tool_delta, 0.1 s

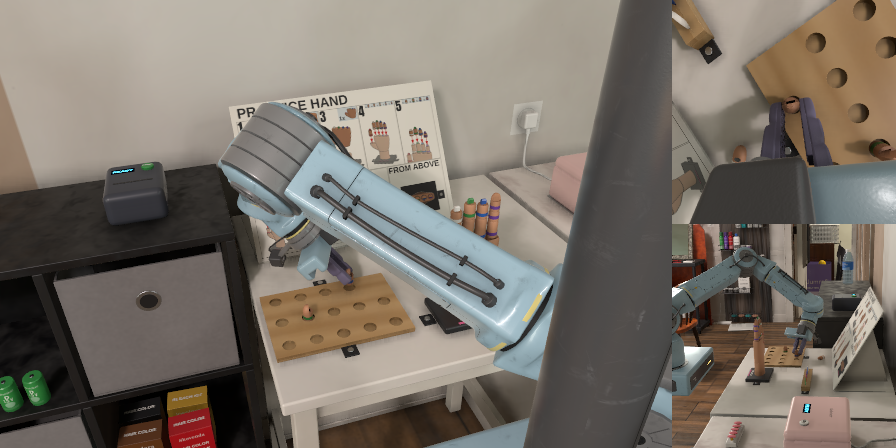R -2 568 794, 64 77 -6, -10 0 -100, 15. Base. Camera 608, -2 51 86, 100 3 0

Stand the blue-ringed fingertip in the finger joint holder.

R499501503500499500491 B500500500
